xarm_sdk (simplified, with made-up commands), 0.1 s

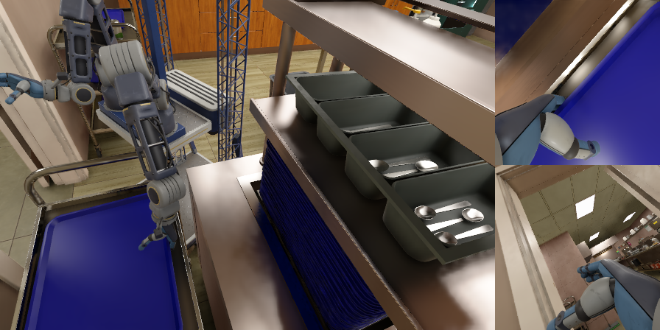R 608 38 1162, 91 39 12, 31 -86 41, 81, tips 13 -10 103, 18 89 104, 3 90 105, -11 90 102. L 541 556 841, 71 -30 -64, 54 -35 76, 55, tips 13 -8 104, 17 -80 103, 4 -71 105, -10 -73 102. Camera 672 959 1551, -58 -42 -70, -64 77 7
right.set_servo_cartesian([607.6, 38.1, 1161.7, 74.2, -64.5, 127.3])
right.set_gripper_position(850)
right.move_thumb(12.5, -10.3, 103.3)
right.move_index(17.8, 89.0, 104.3)
right.move_middle(3.3, 89.6, 105.3)
right.move_ring(-10.6, 89.9, 102.2)
left.set_servo_cartesian([540.6, 556.3, 841.2, 129.9, -4.9, 63.4])
left.set_gripper_position(584)
left.move_thumb(12.6, -7.7, 104.5)
left.move_index(17.0, -79.9, 102.7)
left.move_middle(3.7, -71.3, 105.2)
left.move_ring(-10.3, -72.7, 102.2)

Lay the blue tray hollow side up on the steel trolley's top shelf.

right.set_servo_cartesian([607.6, 38.4, 1161.8, 74.0, -64.5, 127.5])
left.set_servo_cartesian([541.4, 555.9, 839.8, 136.6, -2.7, 62.9])
left.set_gripper_position(553)
left.move_thumb(12.6, -7.3, 104.5)
left.move_index(17.0, -74.3, 104.7)
left.move_middle(3.6, -70.9, 105.3)
left.move_ring(-10.3, -71.1, 102.2)
